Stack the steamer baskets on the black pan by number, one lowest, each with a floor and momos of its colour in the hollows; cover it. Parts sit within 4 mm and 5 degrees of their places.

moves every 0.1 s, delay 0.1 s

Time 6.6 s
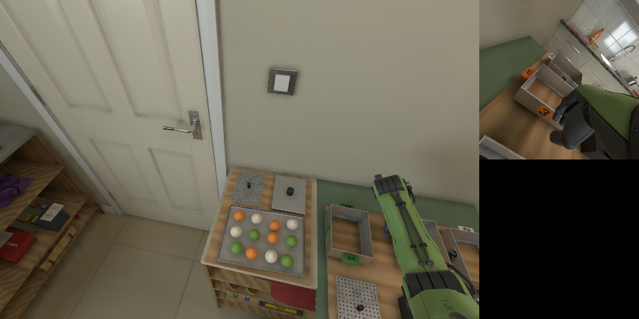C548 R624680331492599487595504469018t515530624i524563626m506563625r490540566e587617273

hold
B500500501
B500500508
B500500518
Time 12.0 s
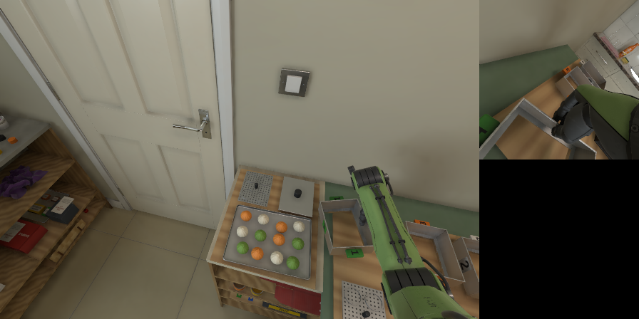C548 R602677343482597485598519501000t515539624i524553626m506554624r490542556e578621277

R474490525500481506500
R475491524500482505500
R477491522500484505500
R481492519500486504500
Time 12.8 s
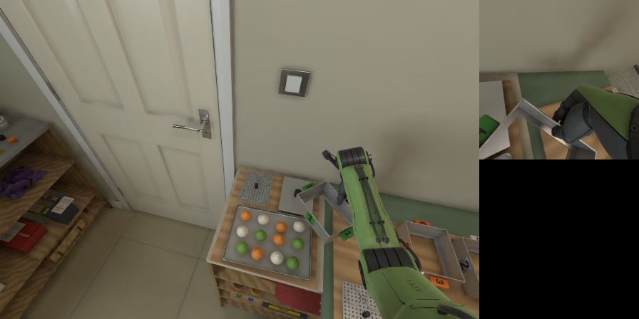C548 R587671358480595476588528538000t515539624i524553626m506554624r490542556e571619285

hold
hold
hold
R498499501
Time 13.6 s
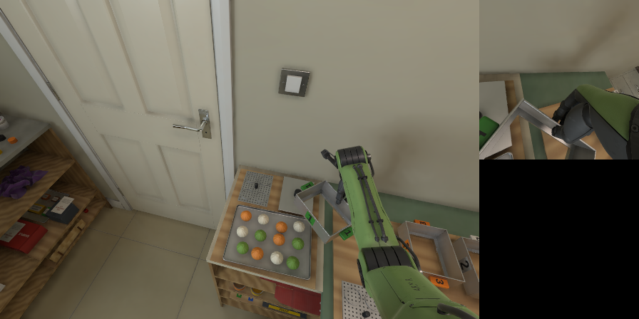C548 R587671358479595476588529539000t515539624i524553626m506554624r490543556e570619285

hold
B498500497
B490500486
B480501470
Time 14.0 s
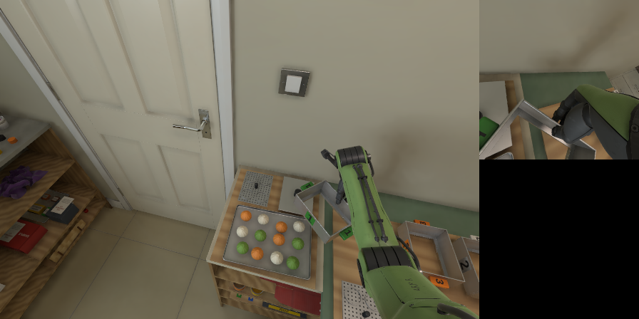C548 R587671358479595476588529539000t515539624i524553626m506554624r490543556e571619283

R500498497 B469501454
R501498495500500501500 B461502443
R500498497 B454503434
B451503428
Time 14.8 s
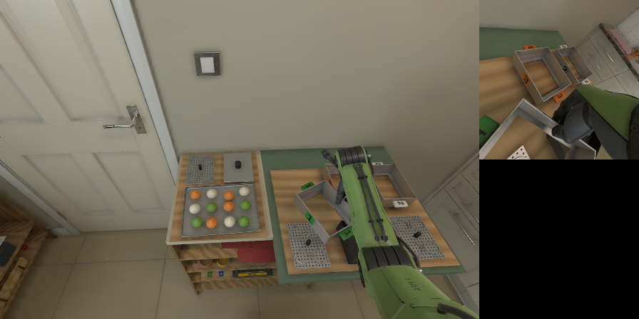C548 R587671358479595476588529538000t515539624i524553626m506554625r490543556e572619281

B469502455
R497500503 B479501469
B489501485
B497501489
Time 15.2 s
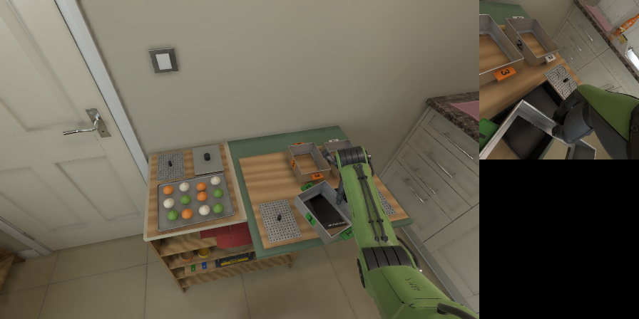C547 R586671358479595476588529539000t515539624i524553625m506554625r490543556e570619286

R498500503 B501500478
R500500501 B502500461
B501500453
B500500459
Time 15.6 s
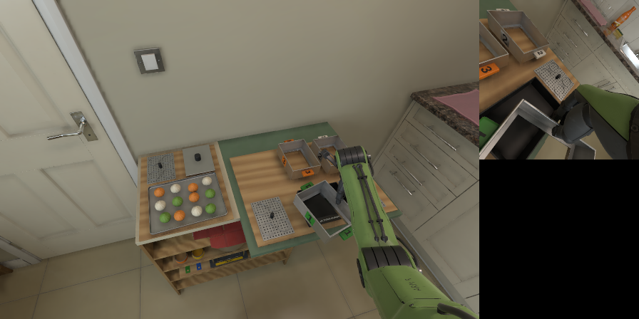C548 R587671358479595476588529538000t515539624i524553625m506554625r490543556e571619285

B500500477
B505500487
R496499503 B515500480
B528500460
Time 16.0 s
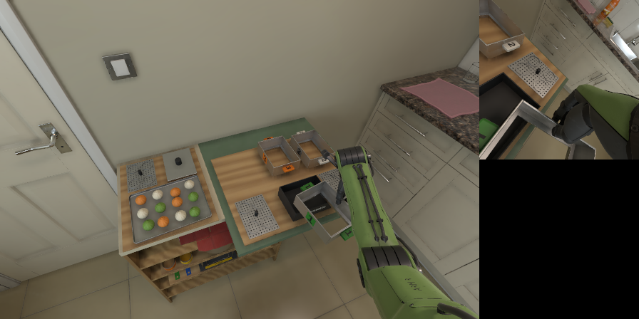C548 R587671358479595476588529539000t515539624i524553625m506554625r490543556e571619287

R501502503m500497500 B539498443
R502502502 B543498435
B542498437
B535498448
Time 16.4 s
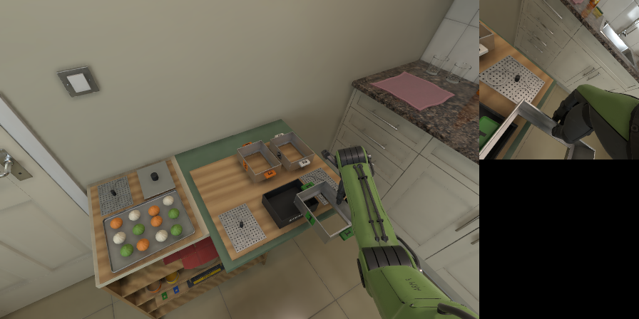C548 R587672357479595476588529538000t515539624i524553625m506554625r490543556e571619285

B524499462
B511500483
R498498498
R498498499
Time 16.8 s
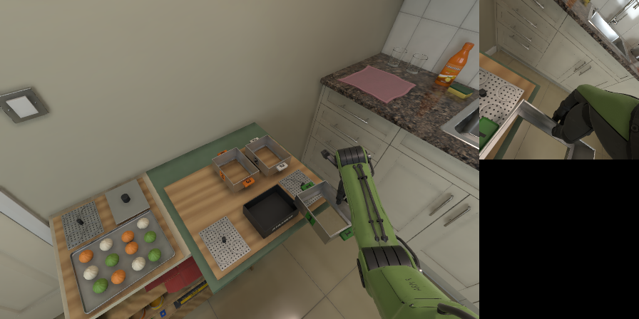C548 R587672357479595476588529538000t515539624i524553625m506554625r490543556e570619284

hold
hold
hold
hold
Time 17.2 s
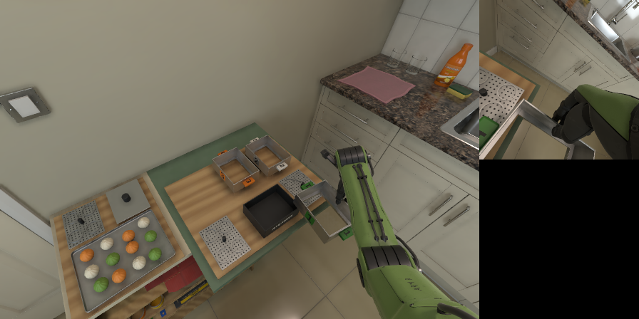C548 R587671358479595476588529538000t515539624i524553625m506554626r490543556e570619285

hold
hold
R497499500500498500500
R494499501500495501500
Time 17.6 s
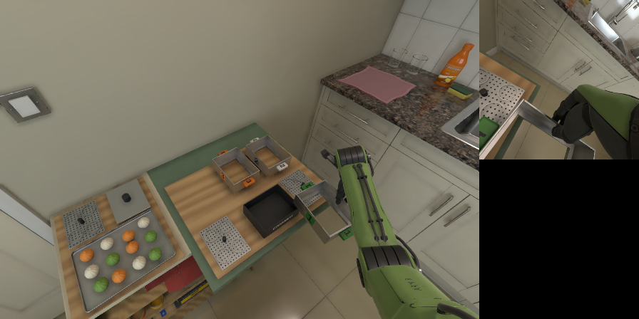C548 R587671358479595476588529539000t515539624i524553625m506554626r490543556e570619285

R489499503500491501500
R484498504500488502500
R479498504499484502500
R476498505499481502500
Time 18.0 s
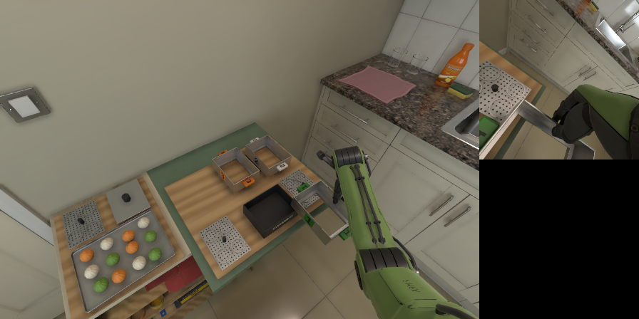C548 R582671359482595473581530551000t515539624i524553625m506554625r490543556e568621284

R474498505500480502500
R474498505500481502500
R474498505500481502500
R473498506500481502500
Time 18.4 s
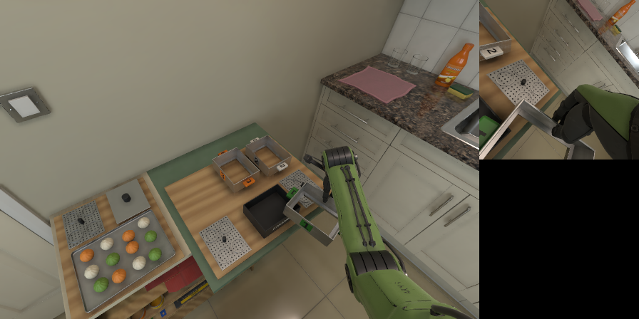C548 R572670360489594469563531571000t515539624i524553625m506554626r490543556e563623284

R473498506500480501500
R472498506500480501500
R471498505499481501500m500496498
R470498505499481501500
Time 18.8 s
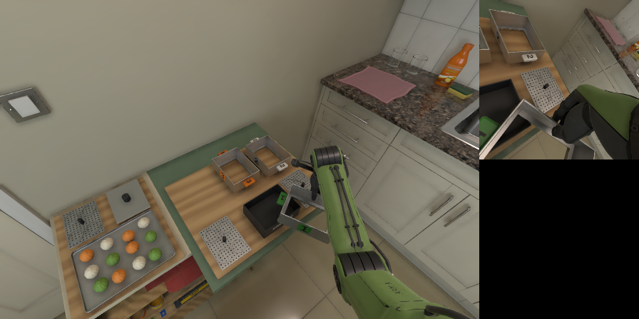C548 R562670363498594467540531586000t515539624i524553625m506554626r490543556e557624284

R470497505499481501500
R470497505500481501500
R469497505500481501500
R468498505499480501500
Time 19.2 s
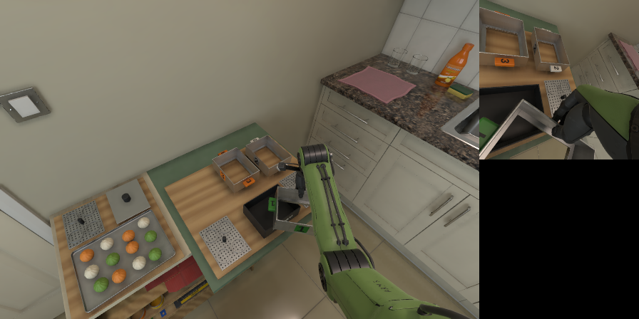C548 R549669365507594467511532594000t515539624i524553625m506554625r490543556e550624286

R468498506499480501500
R468498505499481501500
R468497505499481501500
R468497505499481500500
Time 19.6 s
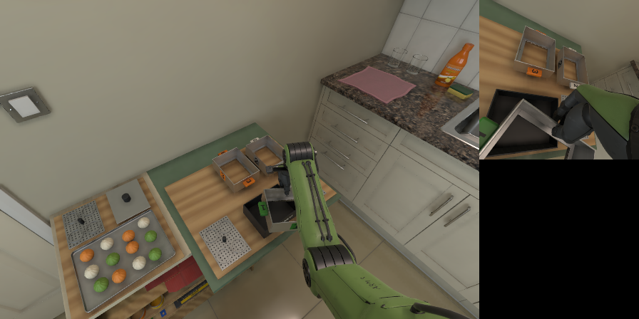C548 R538668367515594469488533594000t515539624i524553625m506554625r490543556e542623288

R468497505499480500500
R468497505499481500500
R471497504499483500500
R475498503499485500500
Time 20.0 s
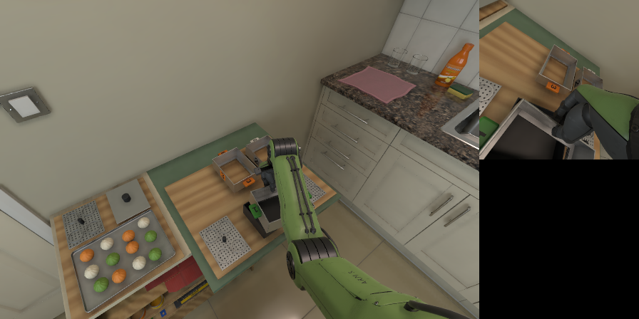C548 R524667370524593474460534585000t515539624i524553625m506554625r490543556e534620292

R482498502500489500500
R489499501500494500500
R495499501500497500500
R498499500
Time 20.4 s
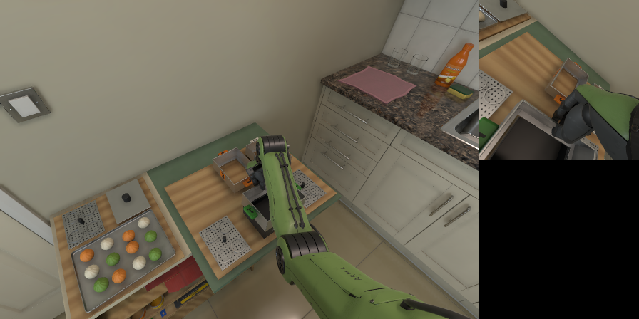C548 R518667371527594477450534580000t515539624i524553625m506554625r490543556e531619293

hold
hold
hold
hold
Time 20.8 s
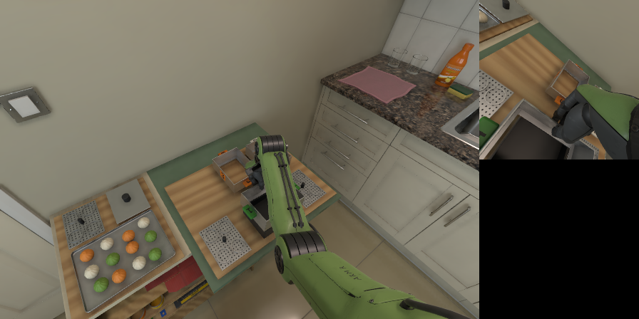C548 R518667371527594477450534580000t515539624i524553625m506554625r490543556e531619293

R502499499
R503499499
hold
hold
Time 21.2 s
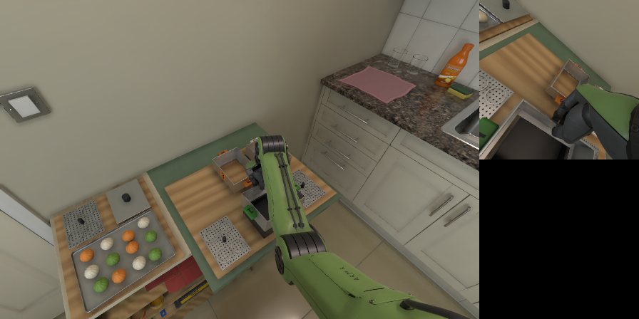C548 R518667370527594477450534580000t515539624i524553625m506554625r490543556e531619292

hold
R502503504499500499500
R503506508
R504507510
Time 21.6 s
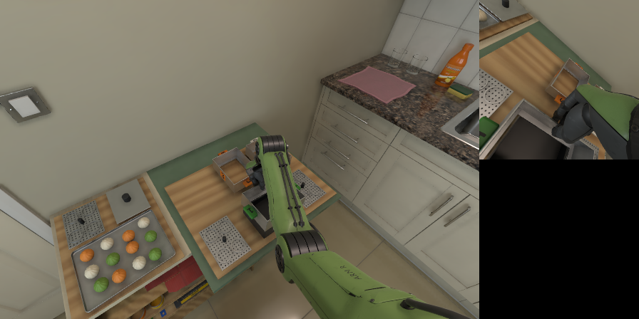C548 R519668372528593477450535580000t515539624i524553625m506554625r490543556e531618294

R504508510500501499500t502515495i498492497
R504507509
R504507507500500499500
R502507505
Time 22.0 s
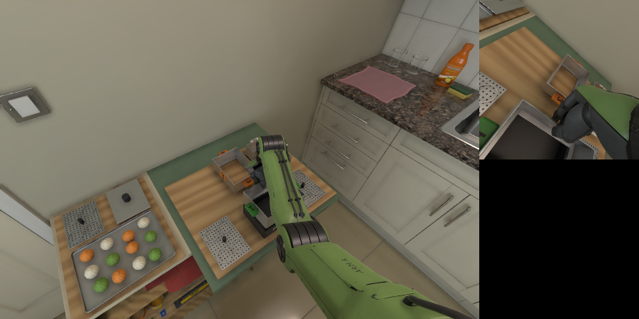C548 R521672376529593477451535580000t515539624i525553626m506554625r490543556e532615298

R501507502
R500507500
R500506500
R501505500
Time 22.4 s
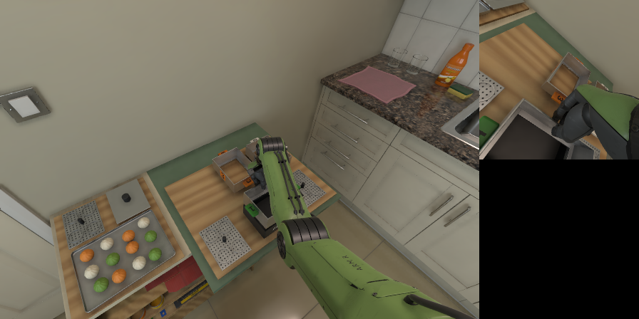C548 R521675376529593477451535580000t515539624i525553626m506554625r490543556e532615298

hold
R501501502
R501500503
R501499503
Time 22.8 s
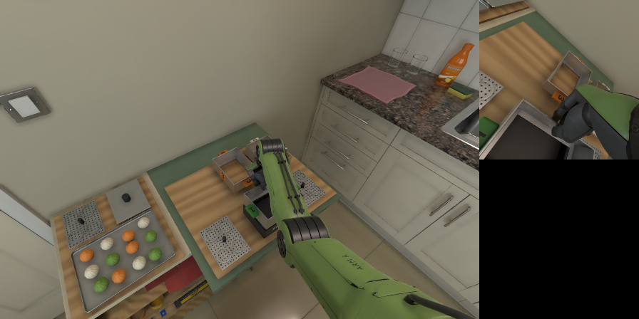C548 R521676377529593477451535580000t515539624i525553626m506554625r490543556e532614299

R501499503
hold
R501500500500500500500
R501501499501500500500
